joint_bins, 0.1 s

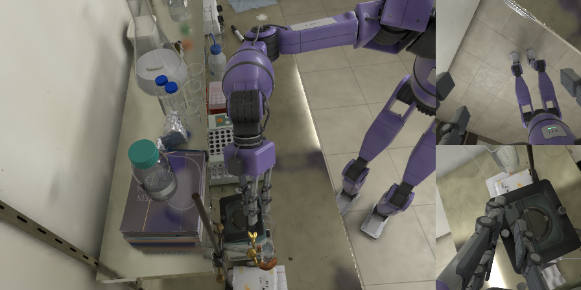R joints 89 68 -41 87 -92 73 -149, 737 -179 1095, 41 39 -82, 18 -92 -35, 20. L joints 155 72 -90 101 129 -102 64, 476 110 1302, 0 0 -100, 0 -100 0, 128. Torso joints 436. Camera 961 14 1787, -36 -45 -82, -67 74 -11

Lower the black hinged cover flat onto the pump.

127 127 127 127 129 128 125 40 128 128 128 128 128 128 128 255 128
